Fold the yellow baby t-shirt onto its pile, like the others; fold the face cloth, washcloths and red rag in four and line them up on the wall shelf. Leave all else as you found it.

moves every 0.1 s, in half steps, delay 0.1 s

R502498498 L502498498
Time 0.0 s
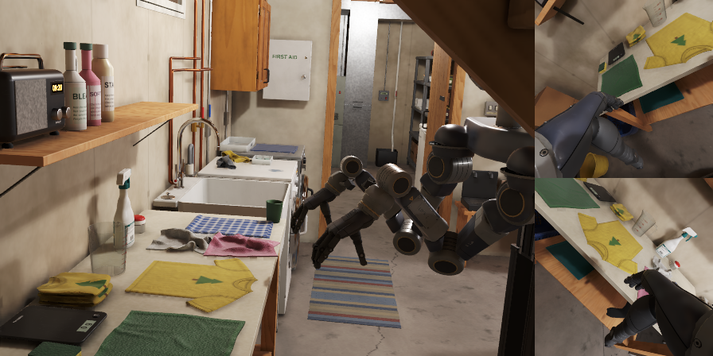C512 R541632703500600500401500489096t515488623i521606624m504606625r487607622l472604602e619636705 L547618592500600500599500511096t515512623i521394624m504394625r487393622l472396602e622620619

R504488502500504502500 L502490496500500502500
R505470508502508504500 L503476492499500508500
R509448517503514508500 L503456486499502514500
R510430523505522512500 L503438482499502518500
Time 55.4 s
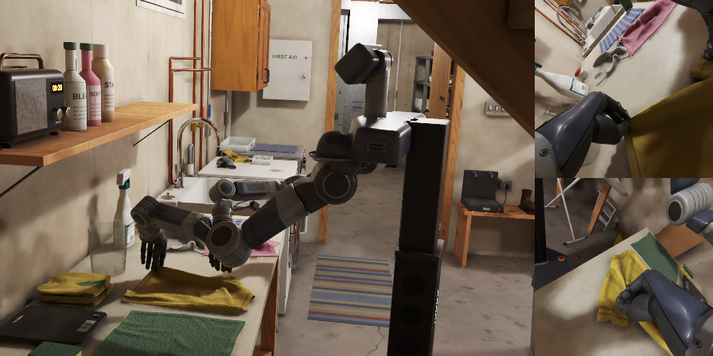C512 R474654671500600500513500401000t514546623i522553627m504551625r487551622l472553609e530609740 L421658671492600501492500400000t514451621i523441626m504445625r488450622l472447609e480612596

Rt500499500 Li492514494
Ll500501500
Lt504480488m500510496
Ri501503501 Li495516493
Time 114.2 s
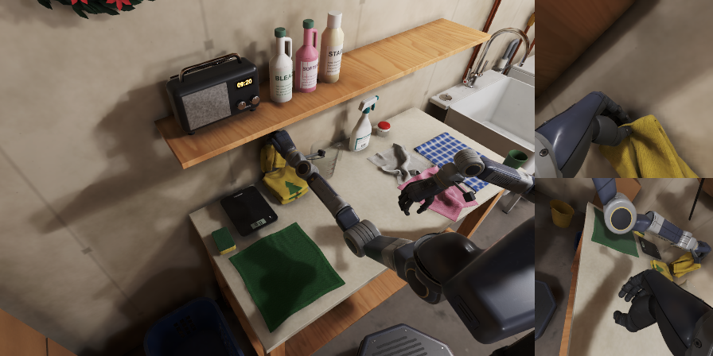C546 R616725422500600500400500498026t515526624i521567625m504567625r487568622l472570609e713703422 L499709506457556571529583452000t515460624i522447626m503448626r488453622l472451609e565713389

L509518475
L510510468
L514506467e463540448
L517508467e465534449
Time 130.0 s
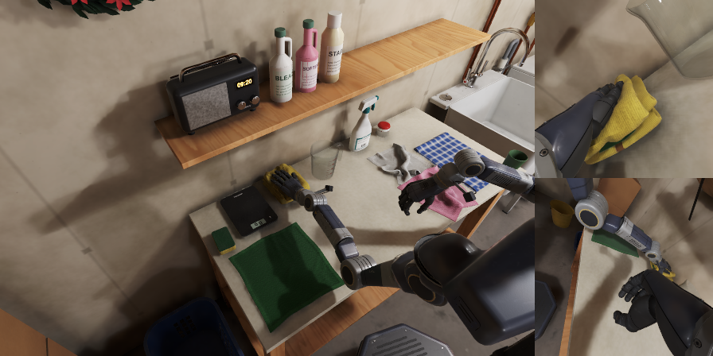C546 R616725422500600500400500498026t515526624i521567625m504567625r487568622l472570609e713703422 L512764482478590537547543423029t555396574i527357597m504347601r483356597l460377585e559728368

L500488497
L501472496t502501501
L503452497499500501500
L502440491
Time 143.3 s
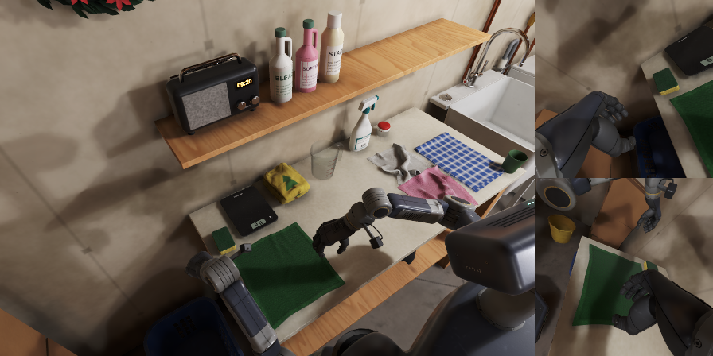C546 R539727387501600500400501493039t515520624i521574625m504574625r487575622l472577610e636704403 L445727370495600505568507427040t515481624i521426625m504425625r487425621l472423610e497730302

R478510542500534500500 L517508523499506499500
R477510544500534500500e483496504 L517508523499506499500
R477510544501534501500e482496505 L515510525499508499500
R477510544501534501500e479498503 L515510525
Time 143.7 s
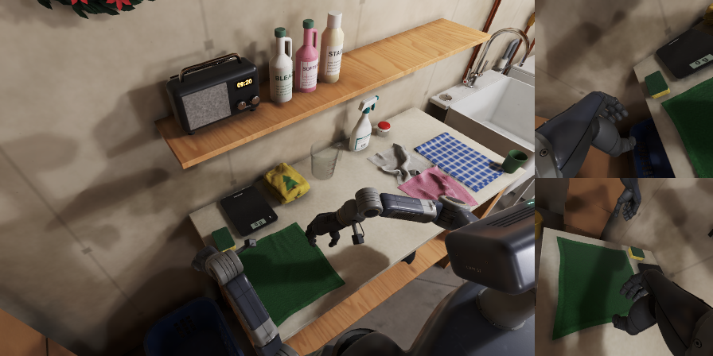C546 R534729397500600500402500519039t515519624i521574625m504574625r487575622l472577610e633704403 L448729376497600504565505424040t515481625i521426625m504425625r487425621l472423610e498729304

R477510544501534501500 L517508523500506500500
R477510544501534501500 L517508523499508499500
R478510542500534500500 L517510523499506499500
R478510542500534500500 L515510525499506499500
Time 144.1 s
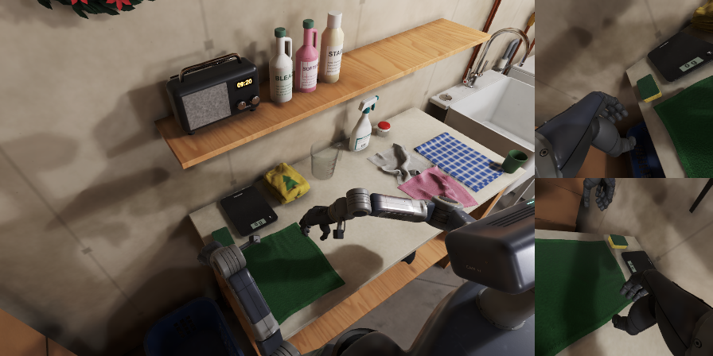C546 R528732407500600500410500544039t515519624i521574625m504574625r487575622l472577609e628704403 L452732381498600503561503420040t515481625i521426625m504425625r487425621l472423610e498729305

R477510544501534501500 L517510523499506499500
R477510544503534500500 L517508523499506499500
R477510544501534499500e463488505 L518510525499506499500
R477510544500534500500e462486503 L518510525499506499500
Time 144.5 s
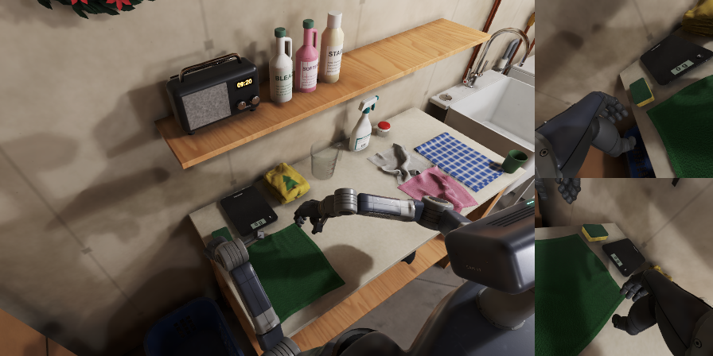C546 R523734417500600500424500565039t515519624i521574625m504574625r487575622l472577609e620704403 L455734387499600501557502418040t515481625i521426625m504425625r487425621l472423610e498728308

R478510542501534501500e462490501 L517510523499506499500
R478508539501532501500 L515508525500506500500
R482506532501526501500 L512506519500506500500
R489504525501518501500 L511504512
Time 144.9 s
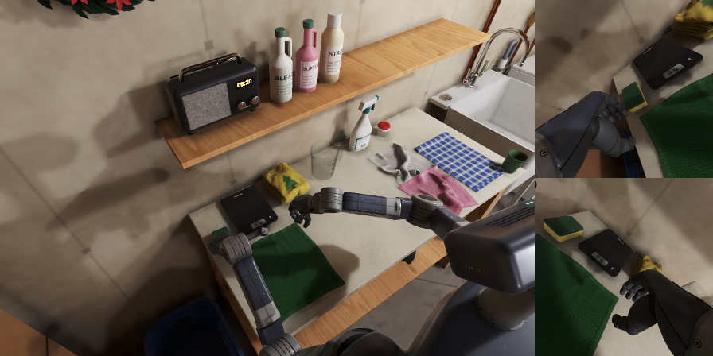C546 R518737426500600500443500582039t515519624i521574625m504574625r487575622l472577609e612702404 L458737392500600500553500415040t515481625i521426625m504425625r487425621l472423610e498728310

R495502512500510500500 L507502504500502500500
hold
hold
hold
hold
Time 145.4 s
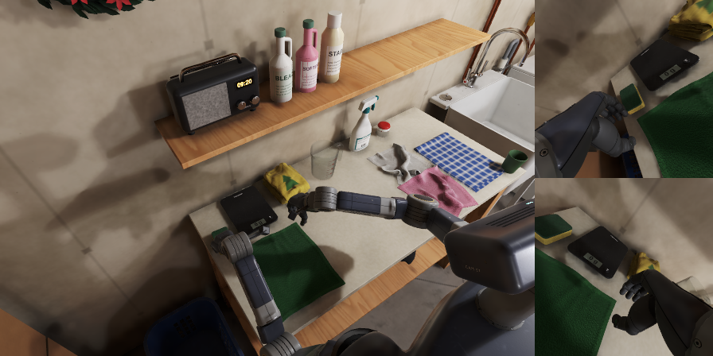C546 R517737428500600500448500585039t515519624i521574625m504574625r487575622l472577609e609701403 L459737393500600500552500415040t515481625i521426625m504425625r487425621l472423610e498727310

R500508503 L502508504
R499520507501500501500 L502520510
R496532510 L502532515
R495540512 L501540520501500501500
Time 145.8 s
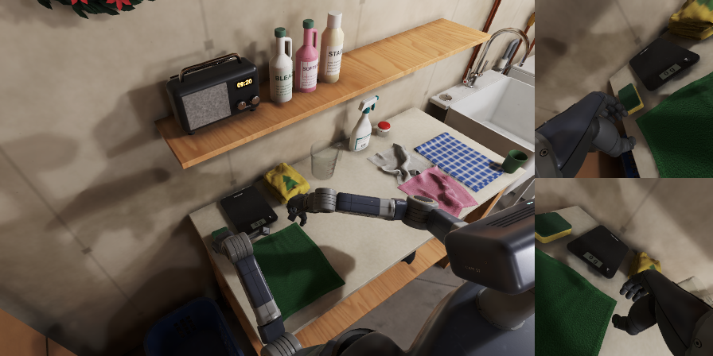C546 R516740430500600500448499585039t515519624i521574625m504574625r487575622l472577609e609702403 L459740395500600500552500415040t515481625i521426625m504425625r487425621l472423610e499728311

R494544513503500500500 L501544523
R495544514 L501544520
R496546510501500501500e495510493 L501546514
R497546506e497510492 L500546508501500501500
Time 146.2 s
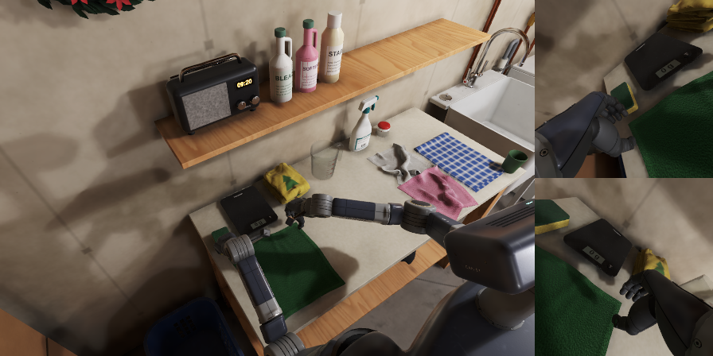C546 R515750433500600501448499585039t515519624i521574625m504574625r487575622l472577609e608705401 L459750400500600501552501415040t515481625i521426625m504425625r487425621l472423610e501729311

R499538504e497510492 L502536504
R500526500e497508494 L501524501
R501512499 L501514499
hold
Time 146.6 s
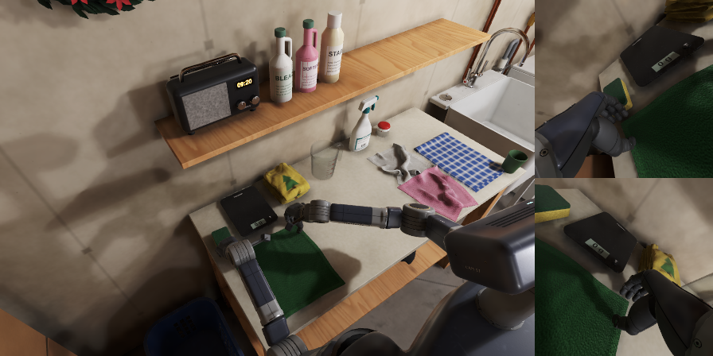C546 R514758434499600502448498585039t515519624i521574625m504574625r487575622l472577609e607707399 L459757401499600501552502415040t515481625i521426625m504425625r487425621l472423610e503730310

hold
hold
R503500500
R503502500 L501502499
R501504499
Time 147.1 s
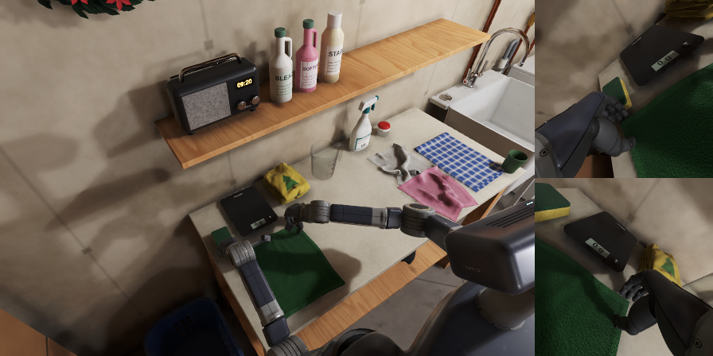C546 R514758434499600502448498585039t515519624i521574625m504574625r487575622l472577609e607707399 L459758401499600501552502415040t515481625i521426625m504426625r487425621l472423610e503730309

R501504499 L501502499
hold
R501502499 L500502500
R501504499 L501502501
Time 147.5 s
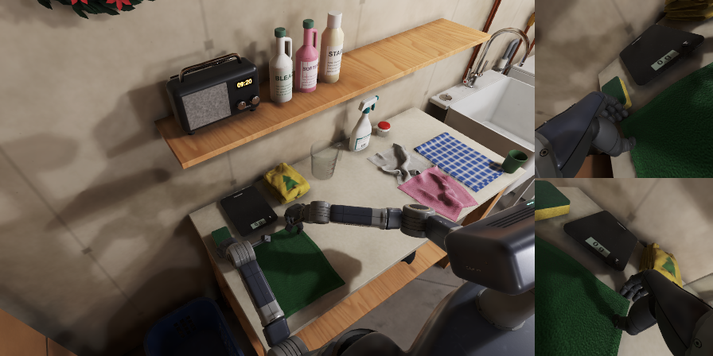C546 R514759434499600502448498585039t515519624i521574625m504574625r487575622l472577609e607707399 L459758401499600501552502415040t515481625i521426625m504426625r487425621l472423610e503730309

L503502500
R501504499 Lm501500500
R500506500 L501504499
hold
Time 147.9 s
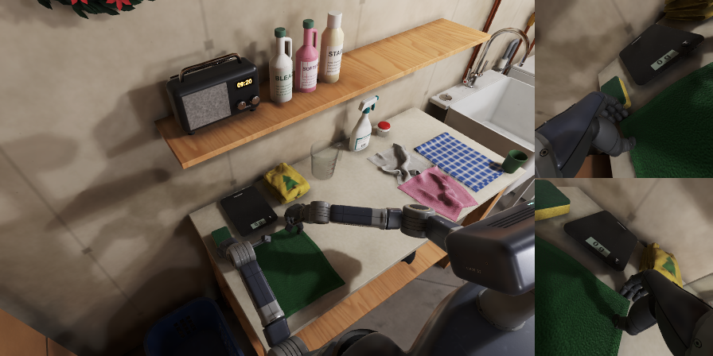C546 R514759434499600502448498585039t515519624i521574625m504574625r487575622l472577609e607707399 L459758401499600501552502415040t515481625i521426625m504426625r487425621l472423610e503730309

L500504500
Rt501503500m500499500r500494500l500494500 Lt500496500i500501500m499501500r500506500l500506500
Rt501510499i499496500m500497499 Lt500491498i500504499m499502499
Rt501517497i499493499m500495499 L501504499t501485497i500507499m500503499
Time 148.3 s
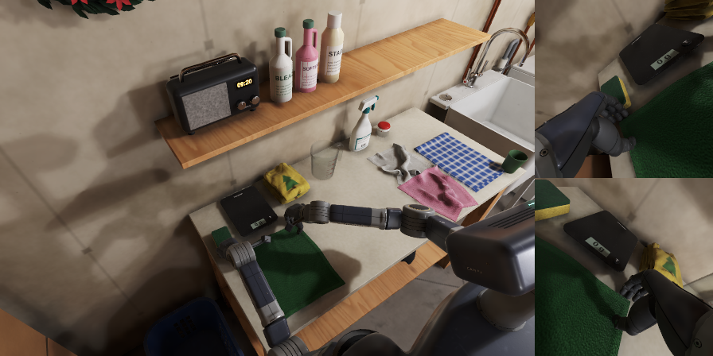C546 R514759434499600501448499585040t515519624i521574625m504574625r487574622l472576610e607707399 L459759401499600502552502415039t515480625i521426625m505426625r487426621l472425610e503730309

Rt502518497i500492499l500498500 Lt501487497m500503499r500502500
Rt502517496i500491498m501494499r500497500l500497500 Lt501487497i500507499m500504500r500502500l500502500
Rt501508498i500494499r500496500l500496500 L500502500t500493498m500503500r500503500l500503500
R503502497t500500501i500498500r500495500l500495500 Lt500498500i500503500r500503500l500503500
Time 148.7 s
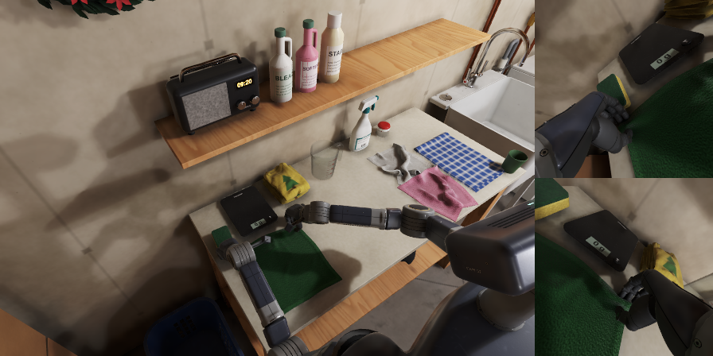C546 R514759434499600501448499585015t516536621i521565624m504568624r487568622l472570610e607707399 L459759401499600501552502415018t516465622i521433624m504431624r487432621l472430610e503731309

R503502497t499495502i500501501m500498500r500496500l500496500 Lt500503502i500500501m500501501r500503500l500503500
R501504499t499493503i500502501m499499501r500497500l500497500 L501502499t499505502i500498501r500503500l500503500
Rt499493502r500498500l500498500 Lt499505502r500503500
R503506497t499492503i500501501r500498500l500498500 Li500499500r500503500l501503500
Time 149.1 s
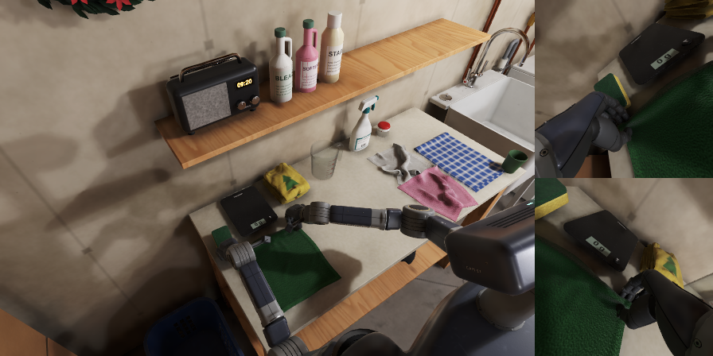C546 R514759434499600502448498585011t516539621i521564624m504565624r487563622l472565610e607708399 L459759401499600502552502415015t516464622i521435625m504434625r487436621l472433610e503731309

Rr500498500 L501504499t500504501
R503508497r500499500 Lt500504501r500500501l500501500
Rt499491502i500502500m500501500r500503500l500503500 Lt500506502i500498501r500497500l500497500
Rt499488502i500503500m500503500r500507500l500507500 Lt500508502i500497501m500498501r500494500l500494500
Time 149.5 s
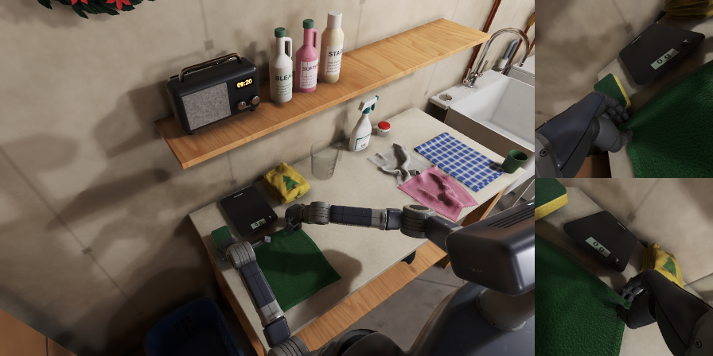C546 R514759434499600502448498585012t516537622i521565625m504565625r487561622l472563610e607708399 L459759401499600502552502415017t515466623i521435624m504434625r487438622l473436610e503731309

R503508497i500503500m500504500r500508500l501507500 Lr500494500l500494500
Rt499487503r500505500 Lt500508501i500498500m500498500
Rt499487503 Lt500508501i500498500m500498500
Rt499486503 Lt500508501
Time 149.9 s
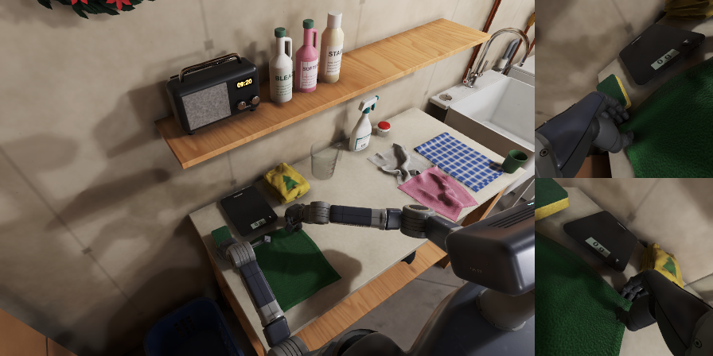C546 R514759434499600502448498585020t516533622i521568625m504569625r487569622l473570610e607708399 L459759401499600502552502415024t515471624i521432625m504432625r487432622l472430610e503730309

R504508496t499485502 L503504497t500507501
Rt500496501r500495500l500495500 Lt500499500i500501500r500505500l500505500
Rt500504500i500498500m500499500 Lt500492499i500503500m500501500
R504508498t501511498i500495499m501498500 Lt501486497i500506499m500503499
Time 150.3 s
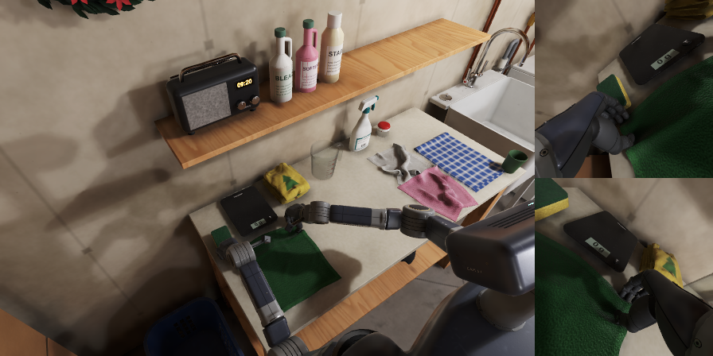C546 R514759434499600502448498585025t515528623i521568625m504569625r487566622l473568610e607707399 L459759401499600502552502415027t515474624i521432625m504432625r487434622l472432610e503730309

Rt502516496i500492498m501496499 Lt501485496i500507498m500504499
R501506501t502519494i500490497m500495498r500499500 Lt501486496i499508498m500504499r500502500l500502500
Rt501512496i500493498m500496499r500499500l500499500 L501504501t501492498i499505499
R501502499t500504499i500497500r500498500l500498500 Lt500497499r500502500l500502500
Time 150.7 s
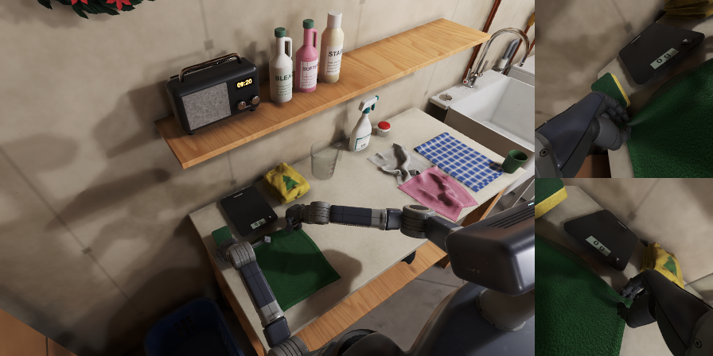C546 R514760434499600501448498585004t516543620i521561623m504564623r487564622l473566610e607708399 L459760401499600501552502415006t516459621i521439624m504437624r487437622l472435610e503731309

R503504497t500501500i500498500r500498500 L503504497t500501501i500501500m500501501r500502500l500502500
R501506499t500498501i500499500r500498500l500498500 Lt500503501m500500501r500502500
Rt500496502m500500501r500498500l500498500 Lt499505502i501500500l500502500
Rt499494502i500501501m500501501 Lt499505502r500502500
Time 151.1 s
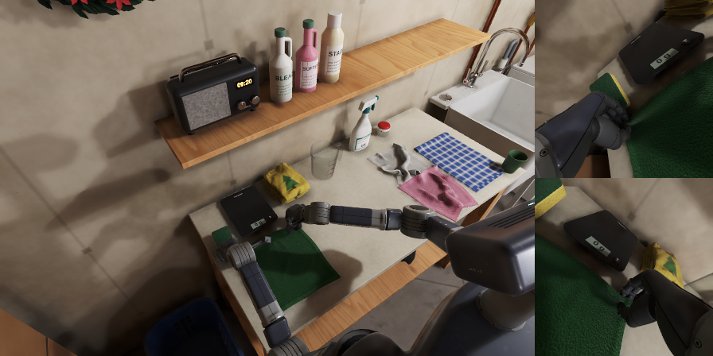C546 R514760434499600502448498585004t516543621i521561624m504563624r487561622l473563610e607708399 L459760401499600502552502415006t516460621i521439624m504438624r487440622l472438610e503731309

R501508499t499493503i500502501 Lt499505502i500499501
R503508497t499495502i500500501r500499500
Rl500499500 L501506499
R503508497t500500501i500498500m500499500 Lt500499500i500502499m500501500l500501500
Rt501505498i500495498m500497499r500499500 Lt500495499i500505499m500502500
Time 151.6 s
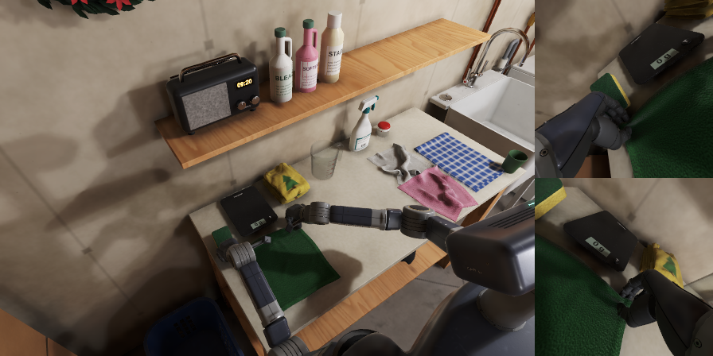C546 R514759434499600502448497585006t516541621i521561625m504564625r487560622l473562610e607708399 L459759401499600502552502415009t516462622i521438625m504438624r487441622l472439610e503731309

Rt502514494i499490496m500494498 Lt501487495i500509497m500504499
Rt503523488i499485494m500492497r500499500l500499500 Lt503476489i499514495m500507498r500501500
Lt503475487i499515494m500507497l500501500
Rt503522489 Lr500502500
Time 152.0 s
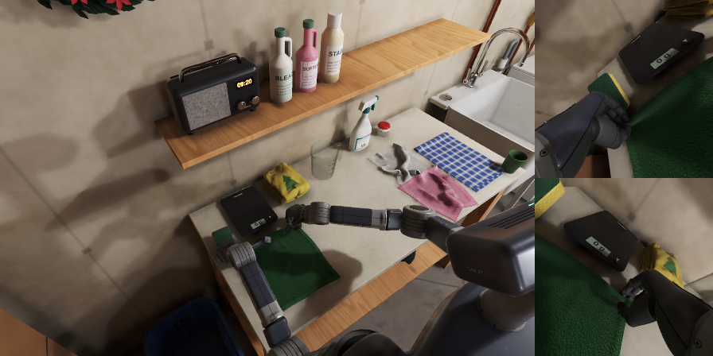C546 R514760434499600502448498585001t516544621i521560624m504560623r487559622l473561610e607708399 L459760401499600502552502415002t516458621i521441624m504440624r487442622l472440610e503731309

Ri500485494m500495498r500499500 Lt503476488i500515494m501507498l501502500
Rt503522489l500499500 Li500516494
Ri499484494m500494498r500498500 Lt503476488r500501500
R501508499l500499500 Li499517494m500508497r500502500l500502500
